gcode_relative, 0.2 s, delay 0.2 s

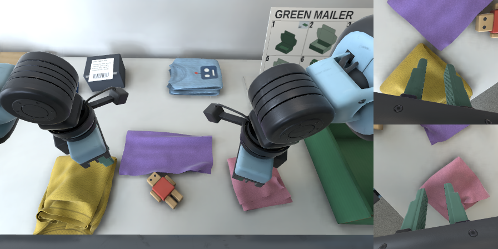R 352 -114 890, 4 0 -100, 94 -34 4, 26. L 386 183 883, 5 -1 -100, -87 -50 -4, 26. Base. Head 0 54. Camera 201 0 1257, 58 0 -81, 0 -100 0

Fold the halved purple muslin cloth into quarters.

T2 G91 G1 X8.8 Y-0.7 Z-1.8 A-0.9 B1.0 C6.4 S27.7
